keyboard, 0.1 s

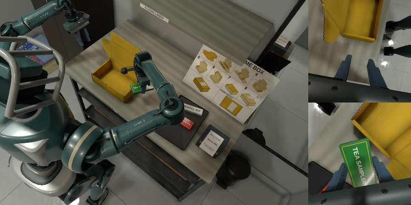R 24 966 675, 1 100 0, -34 0 94, 55. L -277 883 883, 30 93 -23, -61 1 -79, 36. Base. Camera 1095, 8 85 51, 100 -9 0

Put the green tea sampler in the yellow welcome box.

R> a21 f1 w16 q4 x3
